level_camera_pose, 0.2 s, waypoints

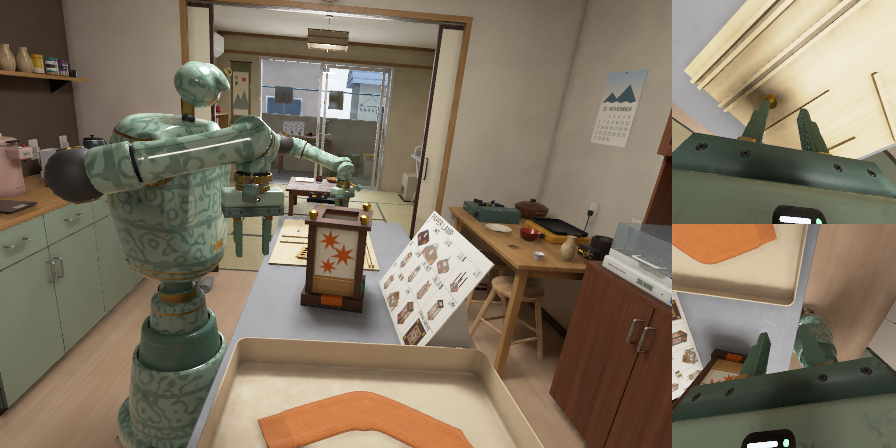R -144 285 703, 0 100 0, -93 0 -38, 40. L 59 475 1687, 0 100 -2, -75 -1 -67, 39. Base. Camera 1405, 2 30 95, 100 -7 0
R464571426500600500407500462040 L515619672500600498425499433039 B500500500

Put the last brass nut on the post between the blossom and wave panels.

R464571426500600499407500462040 L516621678501600499431500428039
